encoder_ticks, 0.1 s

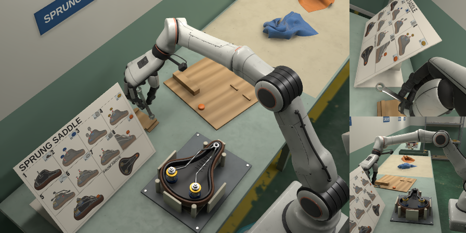R joints 4 34 69 14 80 -100, 729 91 121, -5 2 -100, 46 89 -1, 7, tips 21 50 177, 35 78 179, 8 80 178, -14 61 79, -31 60 72. Torso joints 371. Base. Camera -50 730 1256, 44 -45 -77, -72 -70 -1
2090,2431,2833,2213,2960,915,7,21,50,177,35,78,179,8,80,178,-14,61,79,-31,60,72,371,0,0,2048

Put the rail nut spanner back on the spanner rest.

2088,2505,2732,2174,3064,812,0,25,78,167,31,63,173,8,68,172,-14,61,79,-31,60,72,371,0,0,2048
